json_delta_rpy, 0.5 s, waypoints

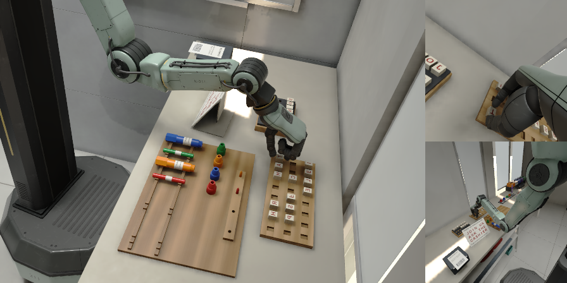R 722 -1 40, 0 0 -100, 99 13 0, 9, tips 19 36 149, 21 76 150, 8 52 90, -13 48 80. Base. Camera 767 -869 805, -20 72 -67, 93 36 11

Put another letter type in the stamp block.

{"arm": {"position": {"x": -0.1, "y": -0.2, "z": -4.3}, "grip": 0.00, "thumb": {"thumb_x": 1.0, "thumb_y": 8.3, "thumb_z": -1.6}, "index": {"index_x": 1.5, "index_y": -10.8, "index_z": -2.3}, "middle": {"middle_x": 0.0, "middle_y": 0.0, "middle_z": -2.5}, "ring": {"ring_x": 0.0, "ring_y": 0.0, "ring_z": -2.5}}}
